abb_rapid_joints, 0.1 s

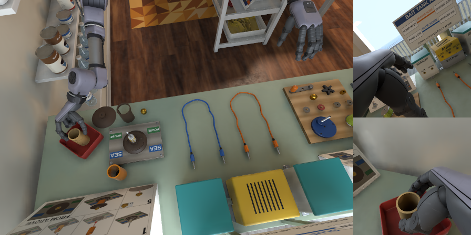R joints -6 24 67 -34 -31 133, 458 -546 71, 64 6 -77, 9 -100 0, 53, tips 15 12 125, 24 81 126, 5 81 126, -11 40 66, -27 38 59. L joints -25 5 137 5 -52 5, 395 265 267, 38 -9 -92, -92 -2 -38, 96, tips 15 12 123, 26 -105 124, 5 -106 125, -16 -106 122, -40 -102 103. Torso joints 761. Base. Camera 779 -176 740, -42 5 -91, 19 98 -4
T_ROB_R: MoveAbsJ [-6.1,23.6,67.3,-33.6,-31.0,133.0], vmax, fine, tool0;
T_ROB_R: g_MoveTo 53.2;
T_ROB_R: Set_thumb [14.9,12.5,124.5];
T_ROB_R: Set_index [23.5,80.7,125.8];
T_ROB_R: Set_middle [5.0,80.6,125.6];
T_ROB_R: Set_ring [-11.3,39.7,66.0];
T_ROB_R: Set_little [-27.1,37.7,59.1];
T_ROB_L: MoveAbsJ [-25.0,4.5,136.9,5.3,-52.0,5.3], vmax, fine, tool0;
T_ROB_L: g_MoveTo 96.0;
T_ROB_L: Set_thumb [15.0,12.0,123.1];
T_ROB_L: Set_index [25.9,-105.4,124.4];
T_ROB_L: Set_middle [5.0,-106.2,125.3];
T_ROB_L: Set_ring [-16.1,-106.3,121.7];
T_ROB_L: Set_little [-39.7,-102.0,103.2];
Set_torso [760.8];
Set_base [0.0,0.0,0.0];

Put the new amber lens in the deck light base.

T_ROB_R: MoveAbsJ [-8.1,25.2,74.4,-27.8,-35.2,128.1], vmax, fine, tool0;
T_ROB_R: g_MoveTo 64.4;
T_ROB_R: Set_thumb [14.8,5.5,124.5];
T_ROB_R: Set_index [24.5,87.7,125.8];
T_ROB_R: Set_middle [5.0,87.6,125.6];
T_ROB_R: Set_ring [-11.4,39.7,66.2];
T_ROB_R: Set_little [-27.1,37.8,59.0];
T_ROB_L: MoveAbsJ [-25.0,4.4,136.9,5.2,-52.0,5.2], vmax, fine, tool0;
